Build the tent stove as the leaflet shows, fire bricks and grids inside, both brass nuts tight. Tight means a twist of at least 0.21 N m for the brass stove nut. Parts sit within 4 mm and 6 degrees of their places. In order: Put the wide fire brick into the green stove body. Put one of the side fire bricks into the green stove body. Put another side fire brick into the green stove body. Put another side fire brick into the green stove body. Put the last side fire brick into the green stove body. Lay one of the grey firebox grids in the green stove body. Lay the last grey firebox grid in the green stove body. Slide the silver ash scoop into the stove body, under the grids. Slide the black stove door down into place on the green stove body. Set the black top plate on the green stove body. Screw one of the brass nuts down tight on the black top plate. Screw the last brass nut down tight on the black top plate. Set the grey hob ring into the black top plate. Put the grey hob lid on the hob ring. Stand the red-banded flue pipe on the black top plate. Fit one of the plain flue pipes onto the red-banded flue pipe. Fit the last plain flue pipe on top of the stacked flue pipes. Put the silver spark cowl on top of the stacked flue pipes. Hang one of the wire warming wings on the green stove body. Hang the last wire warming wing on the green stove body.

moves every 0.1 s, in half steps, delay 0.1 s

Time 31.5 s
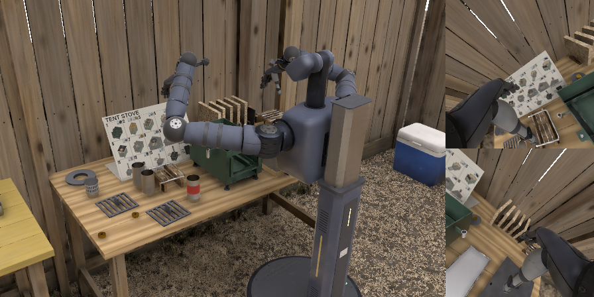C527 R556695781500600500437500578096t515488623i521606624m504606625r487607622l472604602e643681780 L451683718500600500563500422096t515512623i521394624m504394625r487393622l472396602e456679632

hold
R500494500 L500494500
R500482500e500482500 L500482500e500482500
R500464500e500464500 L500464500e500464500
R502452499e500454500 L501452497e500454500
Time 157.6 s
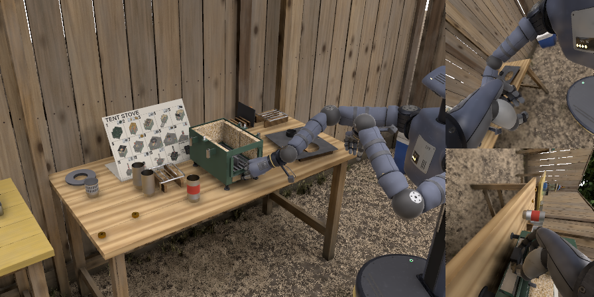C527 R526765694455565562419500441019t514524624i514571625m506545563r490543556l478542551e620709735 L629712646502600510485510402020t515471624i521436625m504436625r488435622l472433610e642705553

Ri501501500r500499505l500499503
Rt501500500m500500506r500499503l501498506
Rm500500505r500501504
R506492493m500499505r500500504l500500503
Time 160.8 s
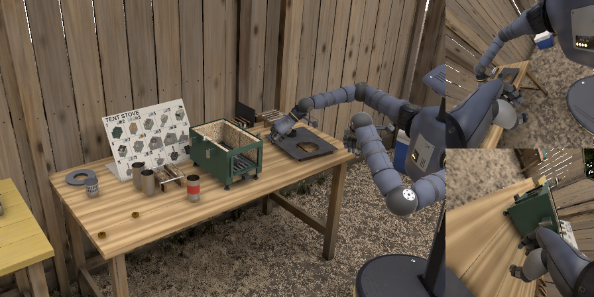C527 R565750753472591532423499436024t515519624i515574625m506543574r490540566l478540559e667699785 L628712651503599510480510403020t515471624i521436625m504436625r488435622l472433610e638704556

R504500503 L501500502 B500500445
L501500502 B500500437
B500500431
R501500502 L501498502 B500500426
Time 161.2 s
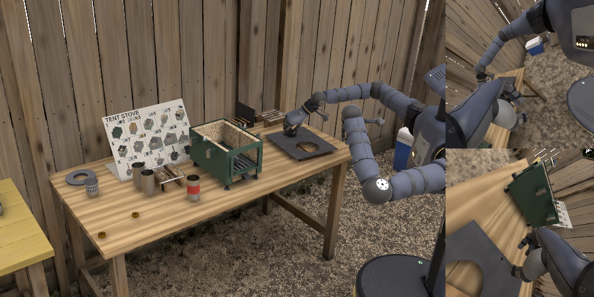C527 R585750779478591536413499451024t515519624i515574625m506543574r490540566l478540559e689699792 L629712668505600509463510408020t515471624i521436625m504436625r488435622l472433610e624705571

B500500423
B500500421
B500500420
B500500421
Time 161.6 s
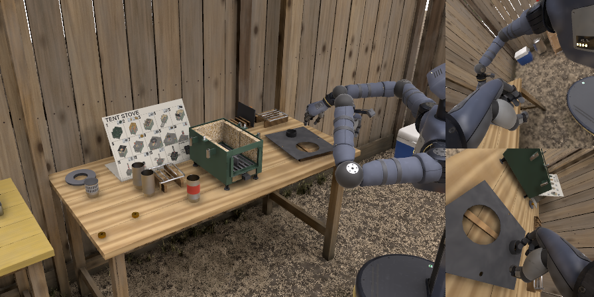C527 R618750808487591540404499472024t515519624i515574625m506543574r490540566l478540559e721699796 L635711689506600507443510419020t515471624i521436625m504436625r488435622l472433610e607704596

B500500424
B500500429
B500500434
B500500441
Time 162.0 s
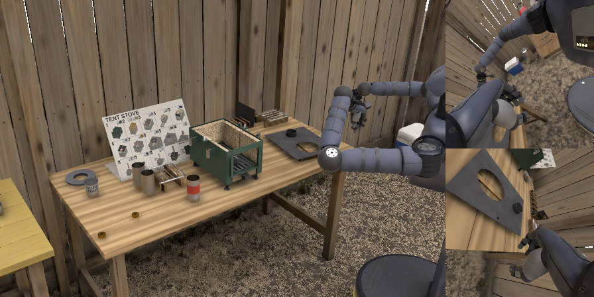C527 R654750828496591542400498494024t515519624i515574625m506543574r490540566l478540559e754699793 L645711708508600506426510433020t515471624i521436625m504436625r488435622l472433610e597704624

B500500449
B500500459
R497498499 B500500469
B500500479
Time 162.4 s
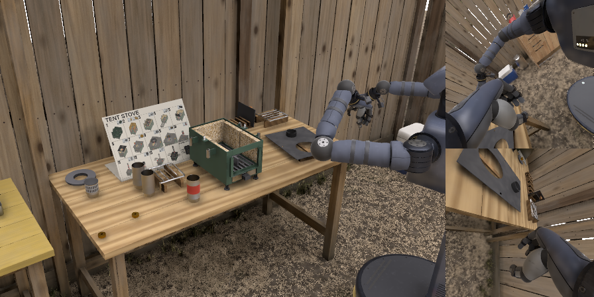C527 R680750836502591542400498509024t515519624i515574625m506543574r490540566l478540559e775699786 L653711719509600505417510445020t515471624i521436625m504436625r488435622l472433610e593704644

R496498497 B500500490
R496500497 L496500497 B503500501
B511500511
B522500521
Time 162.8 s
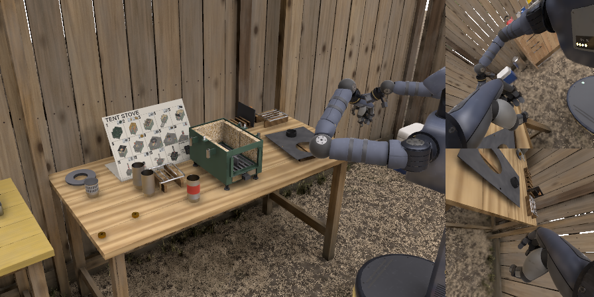C527 R683750837503591542401498511024t515519624i515574625m506543574r490540566l478540559e779699784 L654711720508600505416510447020t515471624i521436625m504436625r488435622l472433610e593704649

R493502503 B532501531
R493504503 B541502541
L496502500 B549502548
R496500497 B555503552
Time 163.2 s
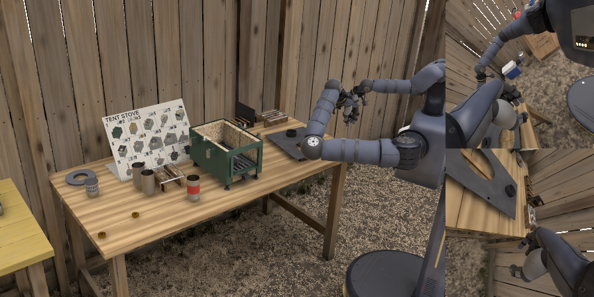C527 R653750841499591542400498500024t515519624i515574625m506543574r490540566l478540559e757699797 L636711722508600505422510438020t515471624i521436625m504436625r488435622l472433610e584704645

B561503558
R496500500 B565504562
B568504564
B568504565
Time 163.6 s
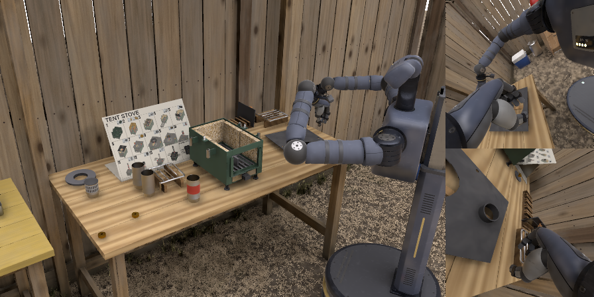C527 R598750842491591541402498482024t515519624i515574625m506543574r490540566l478540559e711699817 L603712722507600507434510425020t515471624i521436625m504436625r488435622l472433610e567704637

B567504564
B565504563
B562504559
B556503553
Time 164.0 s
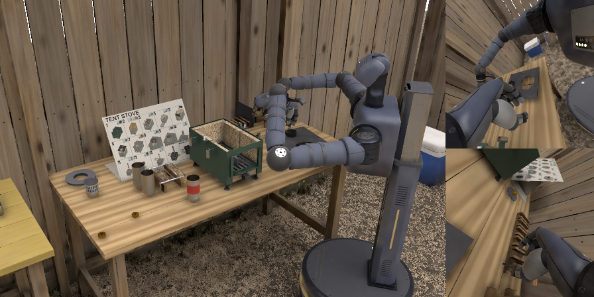C527 R541750831484591539407499464024t515519624i515574625m506543574r490540566l478540559e656699828 L569712714506600508450510414020t515471624i521436625m504436625r488435622l472433610e550705624

B549503546
B541502538
R506496499 B533502530
B523501520
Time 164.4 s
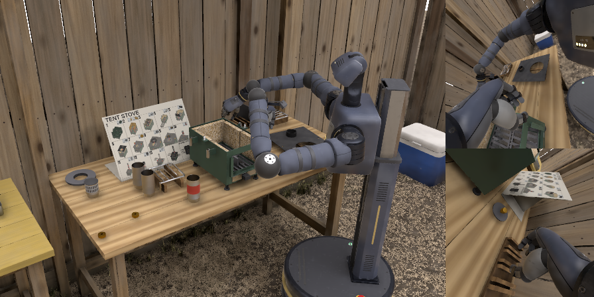C527 R503750817479591536412499452024t515519624i515574625m506543574r490540566l478540559e614699830 L546712705505599509462510408020t515471624i521436625m504436625r488435622l472433610e539705612

R505498502 B513501511
L505498502
hold
hold
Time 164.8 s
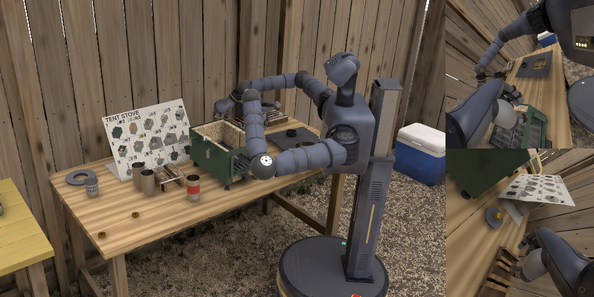C527 R495750814478591536414499449024t515519624i515574625m506543574r490540566l478540559e602699830 L541712704505600509464510407020t515471624i521436625m504436625r488435622l472433610e535705609

hold
hold
R500500500
hold
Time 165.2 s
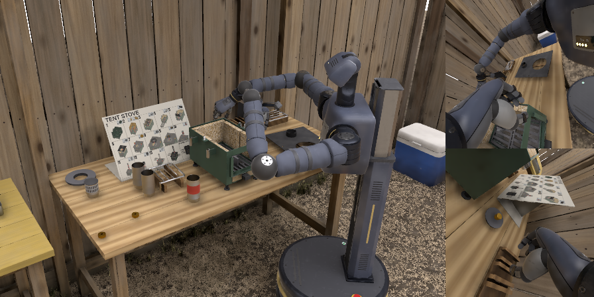C527 R495750814477591536414499449024t515519624i515574625m506543574r490540566l478540559e602700830 L541712703504600509465510407020t515471624i521436625m504436625r488435622l472433610e535704609

hold
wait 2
Lt500503501i500494502m500503498
Lt500515503i499482503m501514488r500508495l501504499
Lt499529502i496468501m501518471r502523476l505519489
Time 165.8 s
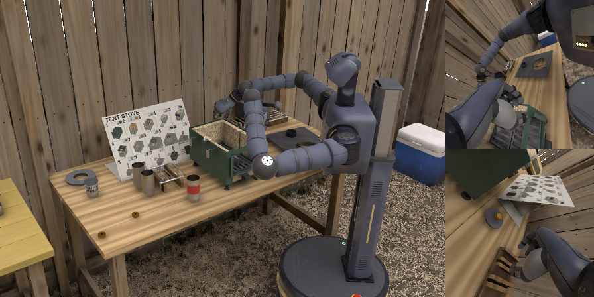C527 R495750814477591536414499449024t515519624i515574625m506543574r490540566l478540559e602700830 L541712703504600509465510407021t515472624i521435625m504436625r488435622l472433610e535704609

Lt500535498i495467497m502516459r502524459l507526472
Lt501526496i496478495m501507468r502513453l505521457
Lt501514497i498490497r501502470l502508463
Lm501501494r500499491l500500480
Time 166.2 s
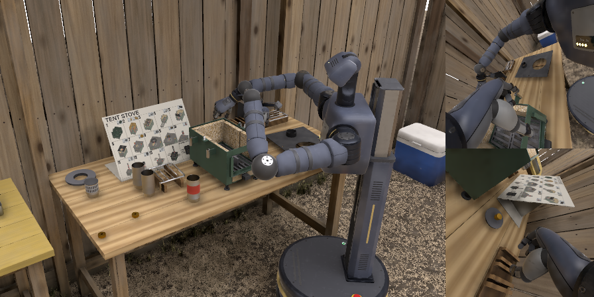C527 R495750814477591536414499449024t515519624i515574625m506543574r490540566l478540559e602700830 L541712703504600509465510407064t515507625i516398625m506457583r490462579l479461580e535704609

Lm500500495r500500498
Lr500500498
Lr500500498l500500499
Rt500497501i500504501m500500503r500500501
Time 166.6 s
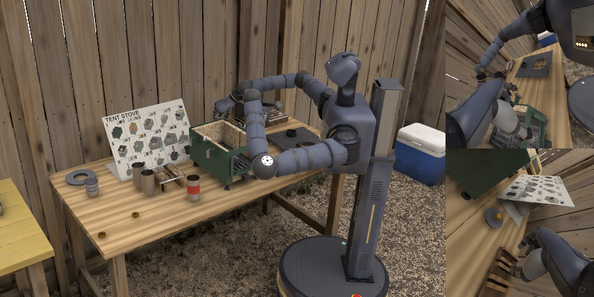C527 R495750814477591536414499449024t515519624i515574625m506543574r490540566l478540559e602700830 L541712703504600509465510407071t516512623i515394624m506457575r490460567l479461560e535704609

Rt500488502i501513502m499501518r500498511l501498505 Lr500499499
Rt500478501i504524501m498520540r498508536l502498523
Rt500474498i505524498m498550545r496538553l498520545
Rt500481497i504517497m499559530r495564541l491555541
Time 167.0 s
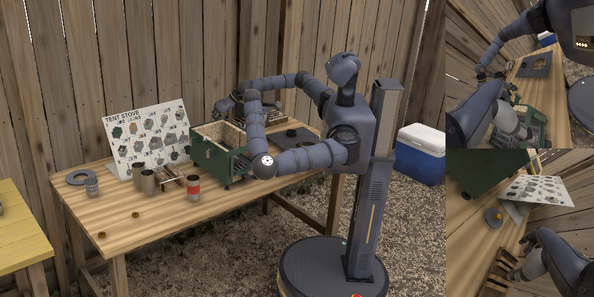C527 R495750814477591536414499449056t515502626i518594627m505552606r490541592l480536575e602700830 L541712703504600509465510407071t516512623i515395624m506457575r490460566l479461560e535704609

Rm500543510r499557518l491564517
Rt500496499m500520500r502526502l495540499
Rr502511498l500517493
R501498502t500503501i500497501m500497500r501500499l501492503 Lt500493501i500503501
